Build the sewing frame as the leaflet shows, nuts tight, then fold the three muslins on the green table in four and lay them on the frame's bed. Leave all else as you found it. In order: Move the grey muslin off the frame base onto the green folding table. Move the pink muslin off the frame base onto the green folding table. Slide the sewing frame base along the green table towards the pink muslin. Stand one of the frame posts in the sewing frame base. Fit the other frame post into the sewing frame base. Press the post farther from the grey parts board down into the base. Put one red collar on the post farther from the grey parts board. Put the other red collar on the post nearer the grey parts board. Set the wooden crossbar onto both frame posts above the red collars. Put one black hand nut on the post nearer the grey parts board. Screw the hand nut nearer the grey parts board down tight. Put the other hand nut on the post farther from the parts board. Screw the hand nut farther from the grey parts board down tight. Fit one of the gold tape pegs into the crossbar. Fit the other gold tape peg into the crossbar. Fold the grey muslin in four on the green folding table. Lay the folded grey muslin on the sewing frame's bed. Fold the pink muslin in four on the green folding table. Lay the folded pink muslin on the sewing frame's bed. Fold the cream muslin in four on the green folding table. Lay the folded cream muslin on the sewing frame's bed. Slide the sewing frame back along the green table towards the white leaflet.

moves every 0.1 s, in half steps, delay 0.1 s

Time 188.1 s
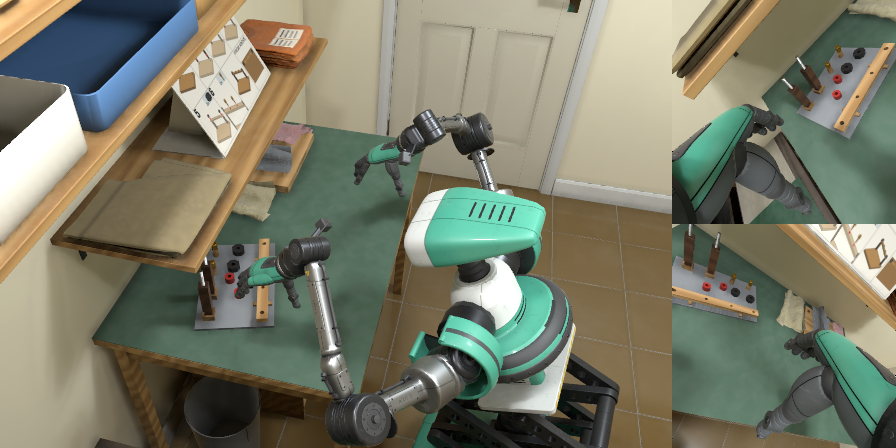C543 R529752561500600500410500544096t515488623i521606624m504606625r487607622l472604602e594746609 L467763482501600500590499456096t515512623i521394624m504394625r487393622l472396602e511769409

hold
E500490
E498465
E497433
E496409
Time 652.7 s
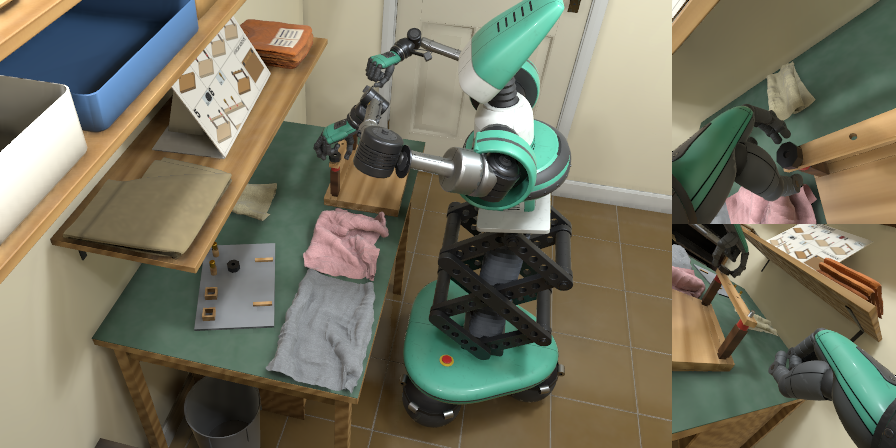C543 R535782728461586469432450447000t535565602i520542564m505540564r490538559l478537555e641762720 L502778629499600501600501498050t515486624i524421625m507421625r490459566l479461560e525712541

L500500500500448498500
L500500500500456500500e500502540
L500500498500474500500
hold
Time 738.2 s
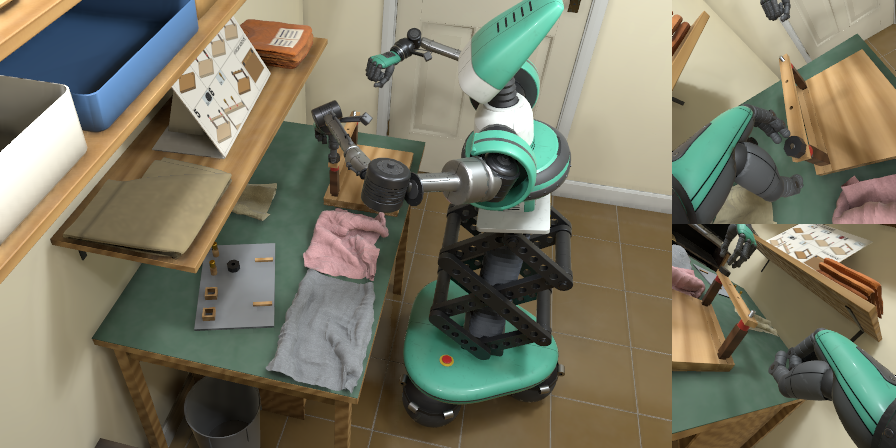C543 R535782728461586468432450447000t535565602i520542564m505540564r490538559l478537555e641762720 L500770622500600501499501400052t515487624i524420625m506420626r490460566l478461559e529719519

L489500453500472500500
L486506452500474500500
L482512450500474500500
L479518447498474500500
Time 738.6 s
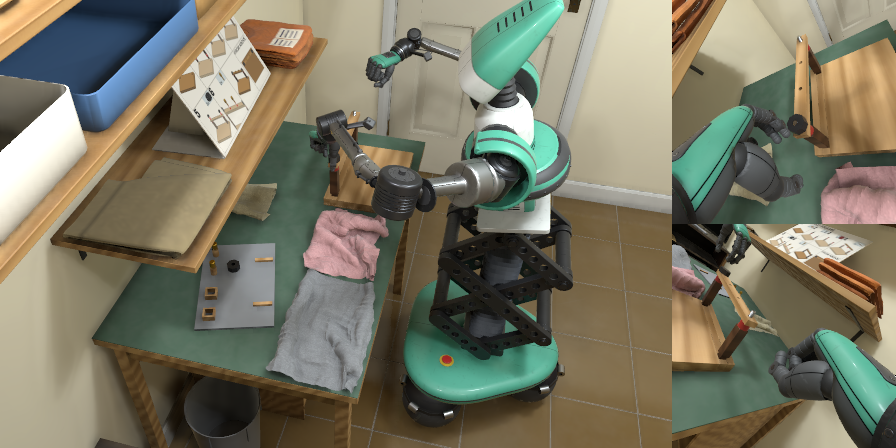C543 R535782728461586468432450447000t535565602i520542564m505540564r490538559l478537555e641762720 L498771612500600501519501402052t515487624i524420625m506420626r490460566l478461559e534717510

L479522443498472500500
L477526443500472500500e528506461
L475530441500472500500e525506468
L473532442500474500500
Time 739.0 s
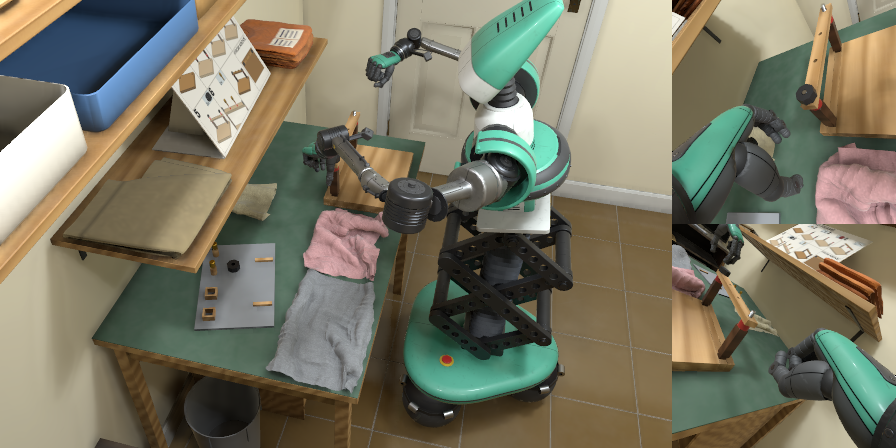C543 R535782728461586468432450447000t535565602i520542564m505540564r490538559l478537555e641762720 L493775601500600501538501408052t515487624i524420625m506420626r490460566l478461559e539719502

L473532444500474500500
L473532446500472500500
L474530449500474500500
L472532452498476500500
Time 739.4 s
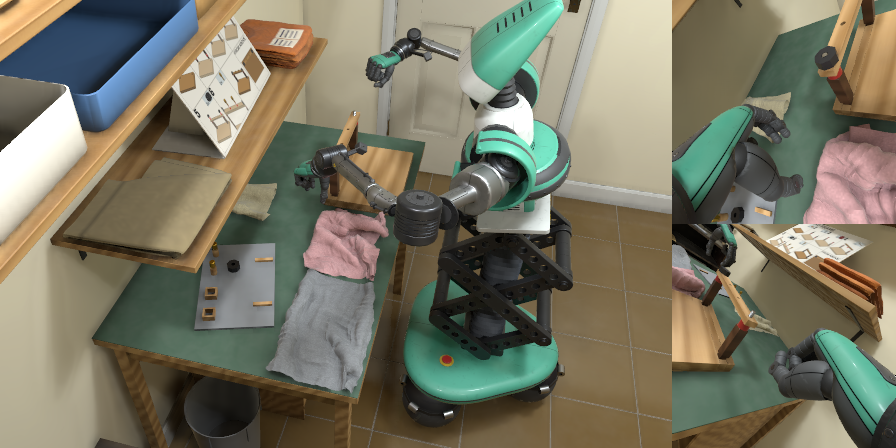C543 R535782728461586468432450447000t535565602i520542564m505540564r490538559l478537555e641762720 L487782589500600501556501417052t515487624i524420625m506420626r490460566l478461559e544722496

L470534454498478500500
L468538454500480500500
L467542455500480500500e503508495
L463544457500478500500
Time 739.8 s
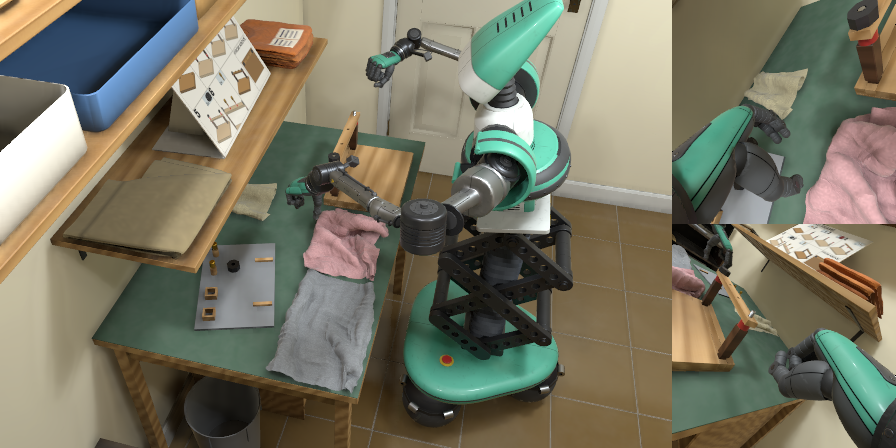C543 R535782728461586468432450447000t535565602i520542564m505540564r490538559l478537555e641762720 L481789579500600501568500427052t515487624i524420625m506420626r490460566l478461559e546725493

L461542460500478500500
L461542460500480500500
L458538462498480500500
L456534464498480502500
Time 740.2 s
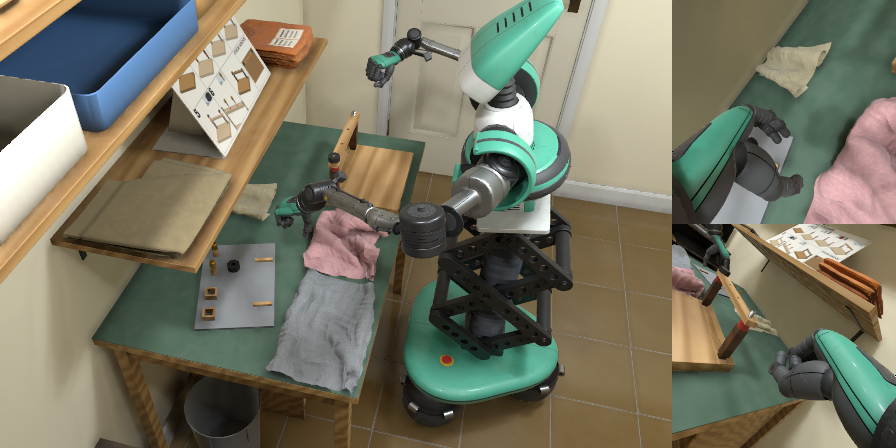C543 R535782728461586468432450447000t535565602i520542564m505540564r490538559l478537555e641762720 L473798571501600501578500438052t515487624i524420625m506420626r490460566l478461559e546727493

L456526466500478502500e493516505
L454520467500478500500
L452514467500480500500
L449506470498482500500
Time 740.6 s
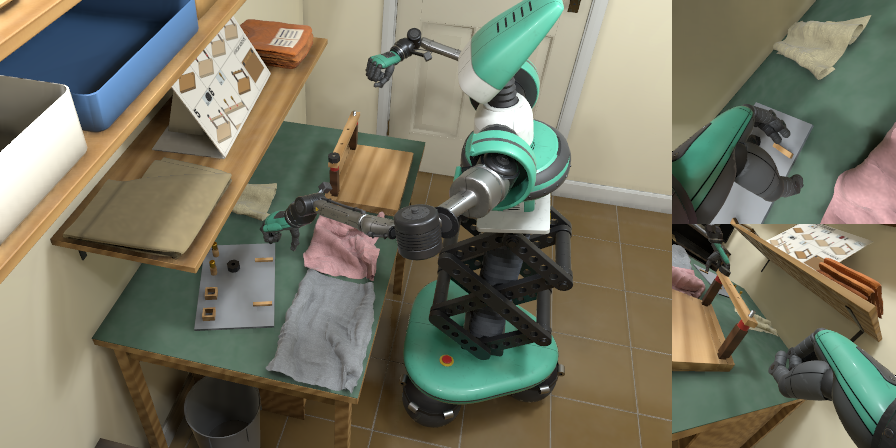C543 R535782728461586469432450447000t535565602i520542564m505540564r490538559l478537555e641762720 L464804564500600501587500451052t515487624i524420625m506420626r490460566l478461559e544729495

L445502472500484502500
L439500475500484502500
L438500479500484500500
L437500484498484500500
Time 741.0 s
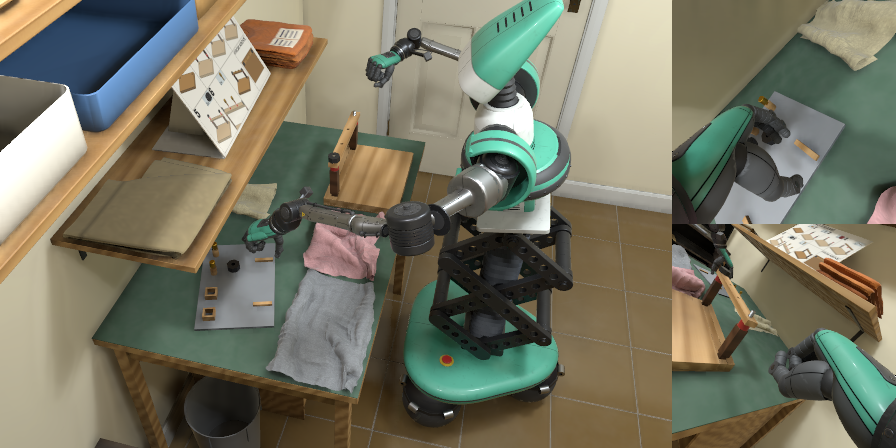C543 R535782728461586469432450447000t535565602i520542564m505540564r490538559l478537555e641762720 L453805558500600501592500461052t515487624i524420625m506420626r490460566l478461559e540730499

L439500487498488502500
L446502492498492502500
L455504497e475504536
L462506500500498500500
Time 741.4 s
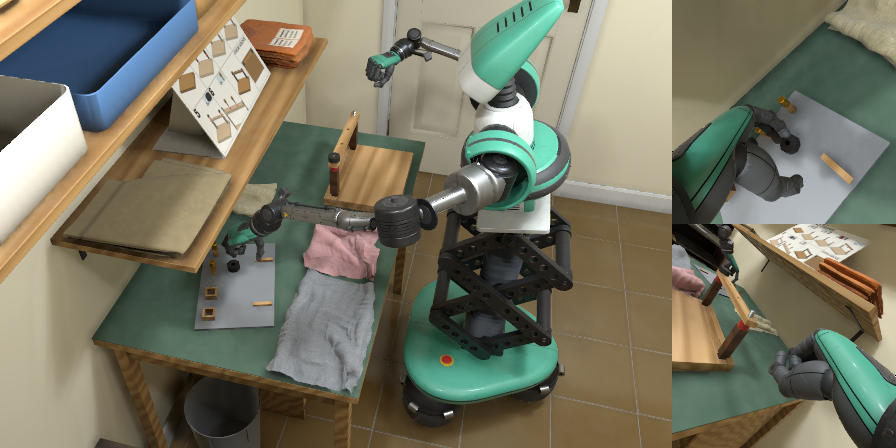C543 R535782728461586469432450447000t535565602i520542564m505540564r490538559l478537555e641762720 L440806555500600500595500470052t515487624i524420625m506420626r490460566l478461559e534732506

L468504501
L478506499
L486502500
L494502501
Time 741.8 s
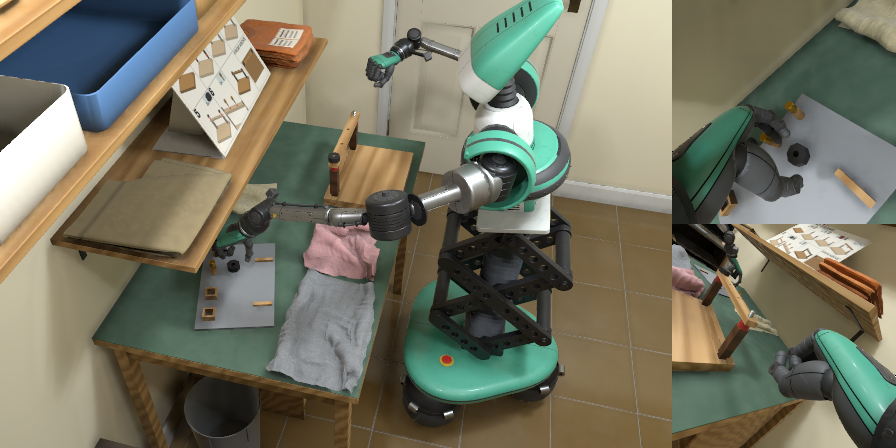C543 R535782728461586469432450447000t535565602i520542564m505540564r490538559l478537555e641762720 L433807556501600500596500471052t515487624i524420625m506420626r490460566l478461559e530733513

hold
hold
L498500500500502502500
L496502499500506502500
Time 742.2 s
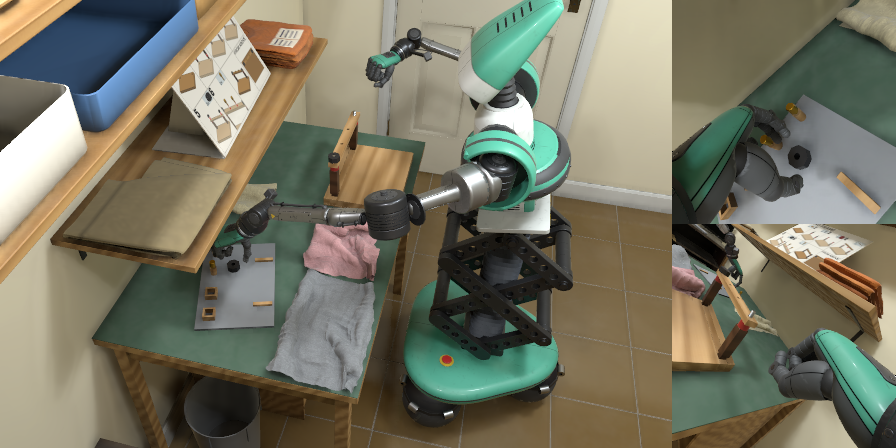C543 R535782728461586468432450447000t535565602i520542564m505540564r490538559l478537555e641762720 L433807556500600500596500470052t515487624i524420625m506420626r490460566l478461559e529734513

L496506499500510500500
L496508501500510500500
L496514503500512500500
L496516501500512500500
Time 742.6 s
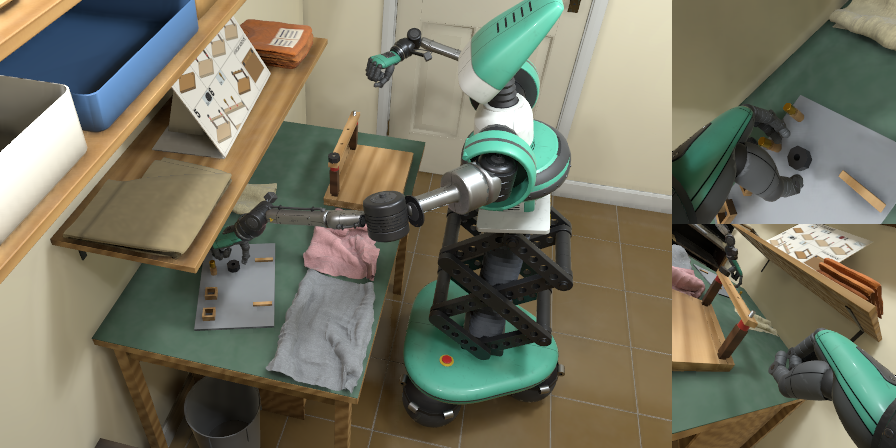C543 R535782728461586469432450447000t535565602i520542564m505540564r490538559l478537555e641762720 L432809556500600500593500464052t515487624i524420625m506420626r490460566l478461559e529736514

L498522500500510500500
L500522500500508500500
L500524500500506500500
L500522500500506500500
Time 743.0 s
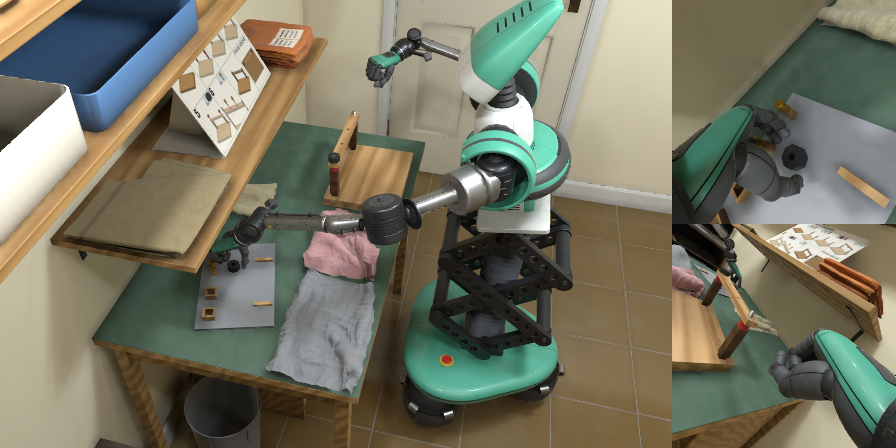C543 R535782728461586469432450447000t535565602i520542564m505540564r490538559l478537555e641762720 L431813556500600500591500458052t515487624i524420625m506420626r490460566l478461559e528740516

L500514500
hold
hold
hold
Lt500495500i500505500m500505499
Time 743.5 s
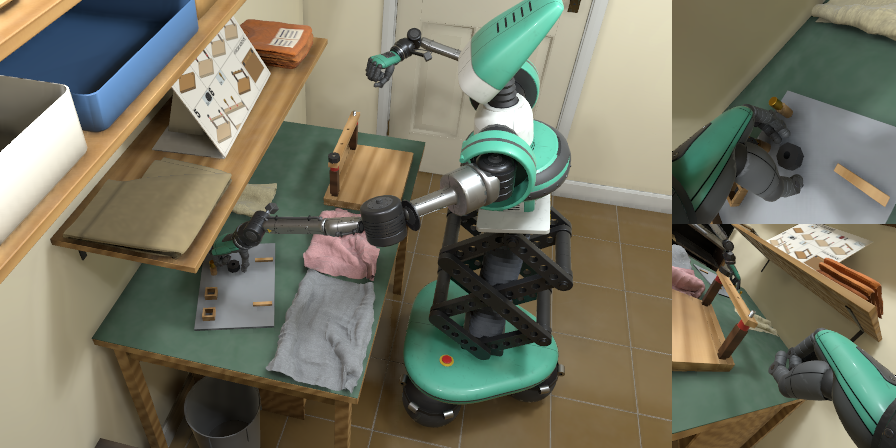C543 R535782728461586468432450447000t535565602i520542564m505540564r490538559l478537555e641762720 L431816556500600500590500456052t515487624i524420625m506420626r490460566l478461559e528742517

hold
Lt500495500m500505500
Lt500496500i500504500m500504500
Lt500496500i500504500m500504500
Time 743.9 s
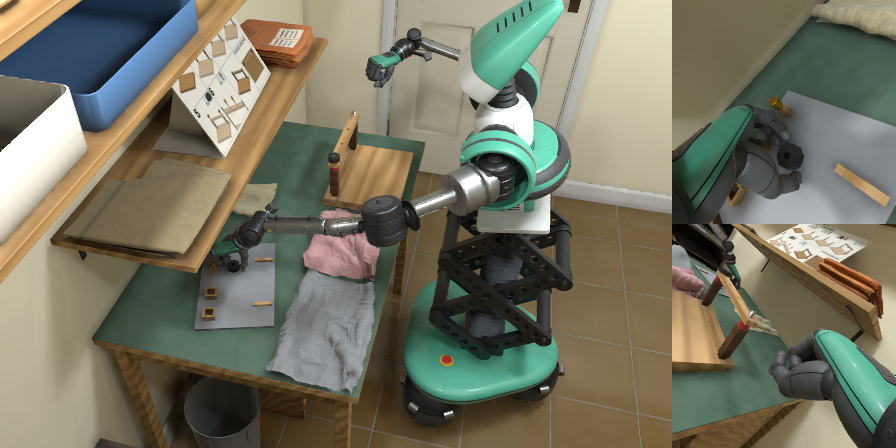C543 R535782728461586468432450447000t535565602i520542564m505540564r490538559l478537555e641762720 L431816556500600500590500456042t515482624i524425625m506425625r490460566l478461559e528742517

Lt500496500m500505500
Lt500496500i500504500m500504500
Lt500496500i500504500m500504500
Lt500496500m500504500
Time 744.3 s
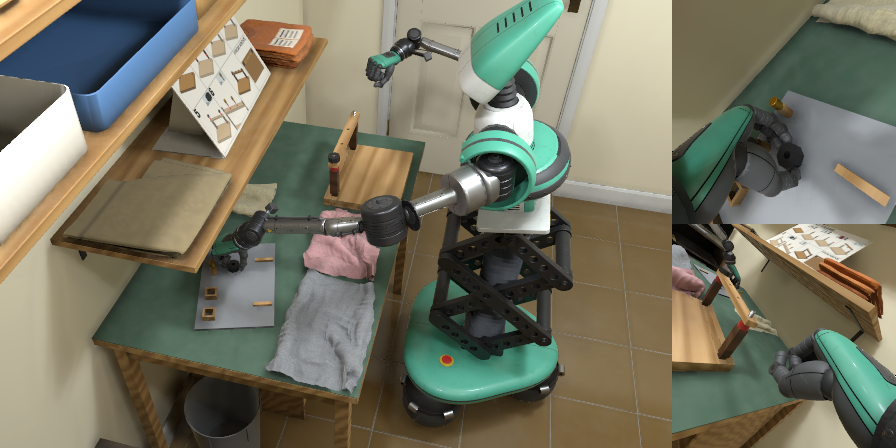C543 R535782728461586468432450447000t535565602i520542564m505540564r490538559l478537555e641762720 L431816556500600500590500456033t515478624i524429625m506430625r490460566l478461559e528742517

Lt500501500i500504500m500502500
Lt500497499i499500500
Lt500492499i499501500m500502499r500500498l501500499
Lt501488498i499502500m500503499r500500497l501499497
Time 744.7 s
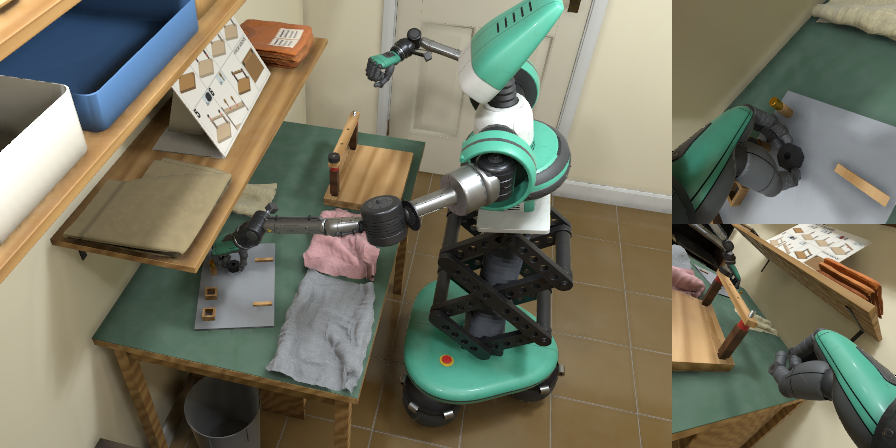C543 R535782728461586468432450447000t535565602i520542564m505540564r490538559l478537555e641762720 L431816556500600500590500456031t515478624i524431625m506432625r490460566l478461559e528742517

Li500504499
Li500506499m500506498r500500497
Lr500500497l500500498
Ll500500498
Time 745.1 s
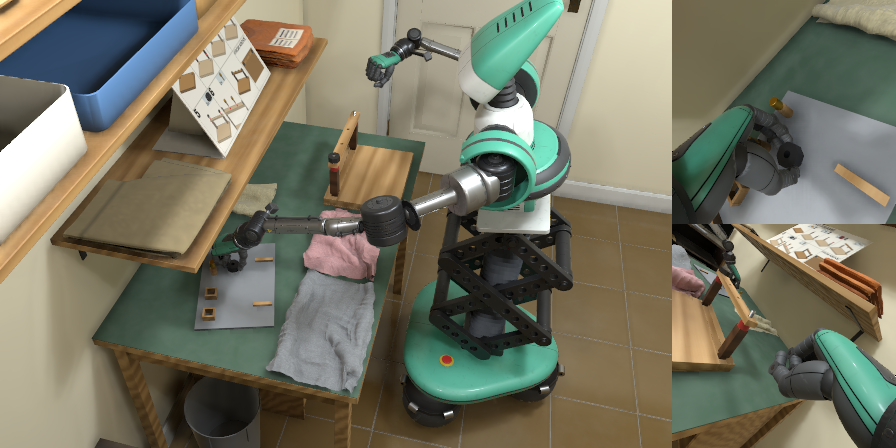C543 R535782728461586468432450447000t535565602i520542564m505540564r490538559l478537555e641762720 L431816556500600500590500456029t515475624i524431625m506431625r490460562l479460556e528742517

Lt500490498r500500497l500500498
Lr500500497l500499498
hold
Lt501490498r500499498l500499498
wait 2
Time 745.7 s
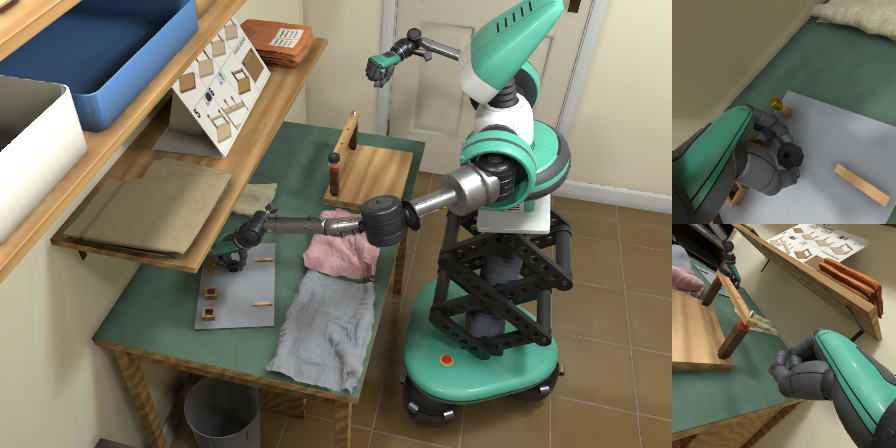C543 R535782728461586468432450447000t535565602i520542564m505540564r490538559l478537555e641762720 L431816556500600500590500456029t515475624i524431625m506432625r490460558l478459552e528742517

L500494500r499499499l500499499
L500486500
L502478500
L504474501r500499499
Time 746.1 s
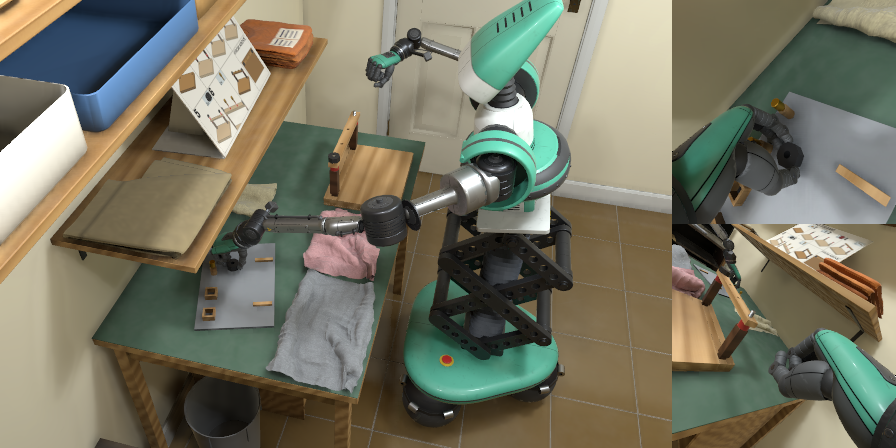C543 R535782728461586468432450447000t535565602i520542564m505540564r490538559l478537555e641762720 L431814556500600500590500456029t515475624i524431625m506432625r490459557l478458551e528741516

L510470500
L514470500e509474480
L523478502
L529486506
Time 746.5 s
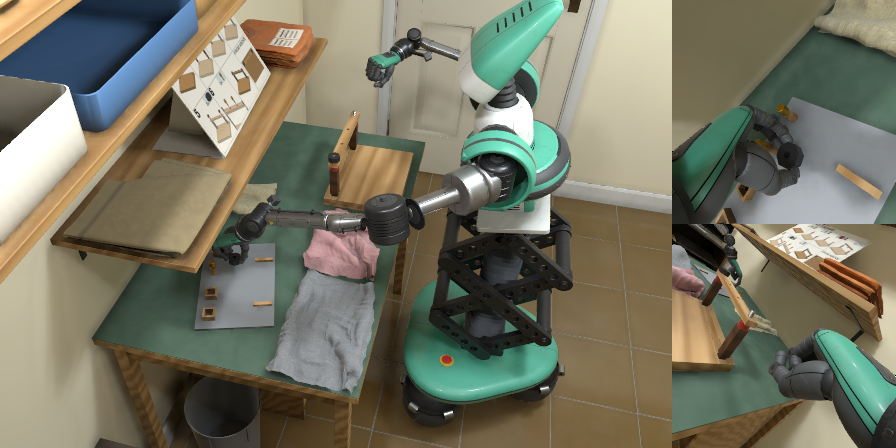C543 R535782728461586468432450447000t535565602i520542564m505540564r490538559l478537555e641762720 L433808556500600500590500456029t515475624i524431625m506432625r490458556l478458551e530737513

L542490510
L553492514
L564494520
L570496523
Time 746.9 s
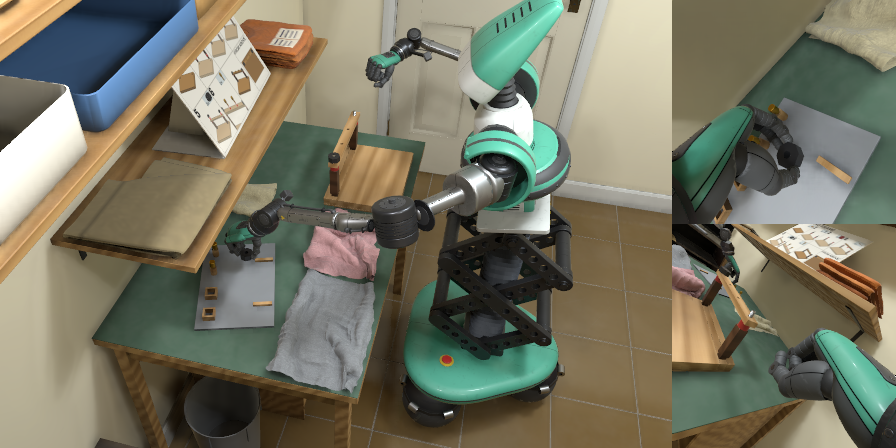C543 R535782728461586468432450447000t535565602i520542564m505540564r490538559l478537555e641762720 L443807558500600500590500456029t515475624i524431625m506432625r490458556l478458551e533733507

L573494527e529482465
L571494529e524484472
L566494530
L559492529
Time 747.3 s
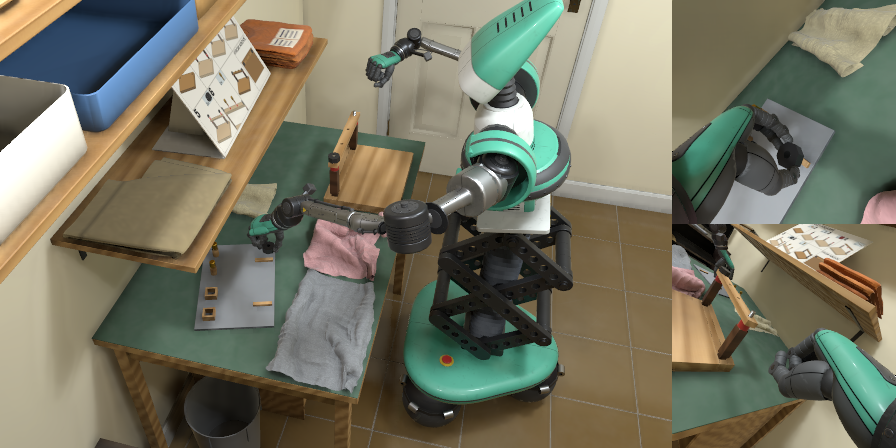C543 R535782728461586468432450447000t535565602i520542564m505540564r490538559l478537555e641762720 L457805564499600500590501456029t515475624i524431625m506432625r490458556l478458551e539730499

L551486530
L549480531
L548474533
L546468535
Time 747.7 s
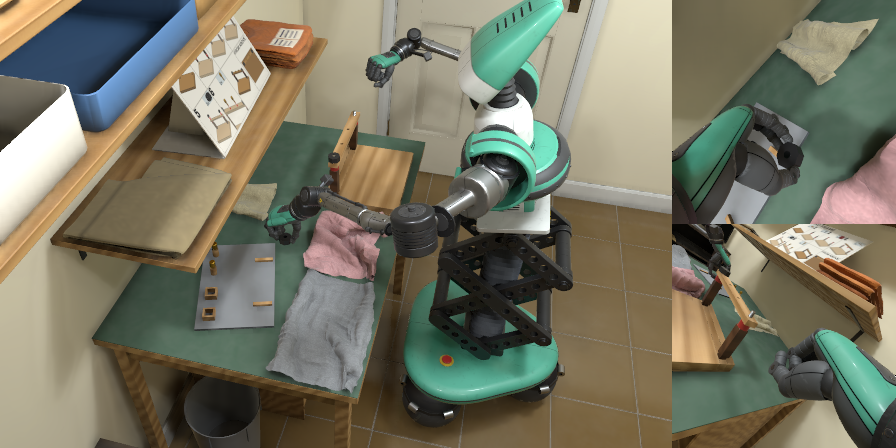C543 R535782728461586468432450447000t535565602i520542564m505540564r490538559l478537555e641762720 L468802570499600500590500456029t515475624i524431625m506432625r490458556l478458551e542729496

L544464536
L544460536502500500500
L542458538e502484500
L540458538e497478507
